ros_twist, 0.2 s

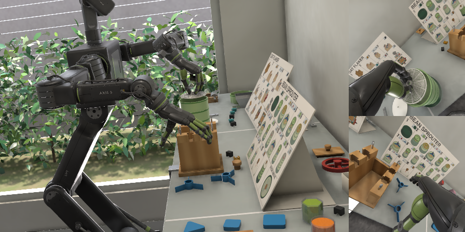R 389 -563 134, 0 1 -100, 100 -2 0, 96, tips 15 -27 114, 21 121 115, 4 121 116, -13 121 113, -28 116 94. L 413 -120 202, -1 1 -100, -98 18 1, 10, tips 15 -32 124, 24 -57 125, 6 -58 125, -10 -43 56, -22 -41 51. Base. Camera 487 -1898 583, -9 96 -26, 99 6 -13

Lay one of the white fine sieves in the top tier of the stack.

right_twist: {linear: {x: -0.004, y: -0.101, z: -0.198}, angular: {x: 0.03, y: 0.01, z: 0.15}}
right_gripper: {position: 0.096}
right_thumb: {thumb_x: 0.000, thumb_y: 0.000, thumb_z: 0.000}
right_index: {index_x: 0.000, index_y: 0.000, index_z: 0.000}
right_middle: {middle_x: 0.000, middle_y: 0.000, middle_z: 0.000}
right_ring: {ring_x: 0.000, ring_y: 0.000, ring_z: 0.000}
right_little: {little_x: 0.000, little_y: 0.000, little_z: 0.000}
left_twist: {linear: {x: 0.002, y: -0.003, z: 0.001}, angular: {x: 0.00, y: 0.00, z: 0.00}}
left_gripper: {position: 0.000}
left_thumb: {thumb_x: 0.000, thumb_y: 0.000, thumb_z: 0.000}
left_index: {index_x: 0.000, index_y: 0.000, index_z: 0.000}
left_middle: {middle_x: 0.000, middle_y: 0.000, middle_z: 0.000}
left_ring: {ring_x: 0.000, ring_y: 0.000, ring_z: 0.000}
left_little: {little_x: 0.000, little_y: 0.000, little_z: 0.000}
cmd_vel: {linear: {x: 0.000, y: 0.000}, angular: {z: 0.00}}
